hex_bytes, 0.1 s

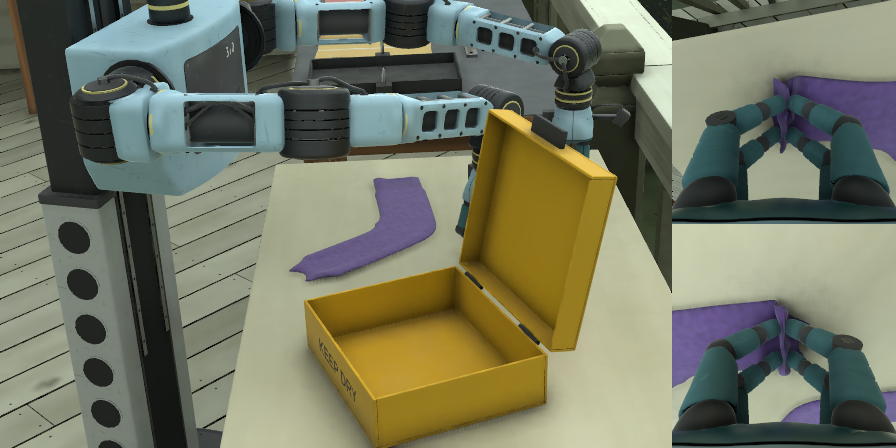R 190 758 1473, 0 100 0, -87 0 -48, 0, tips 19 -9 128, 19 7 128, -19 8 128, -19 -8 128. L 352 751 1700, 0 100 0, -18 0 -98, 0, tips 19 11 129, 19 -6 127, -19 -9 129, -19 8 128. Base. Camera 1572, -3 43 90, 100 6 0

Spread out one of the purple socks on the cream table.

800800800800800800FF98008008008008008008007F27F3800800800800800800800800800FFF800800800800800800800800800800800800800800800
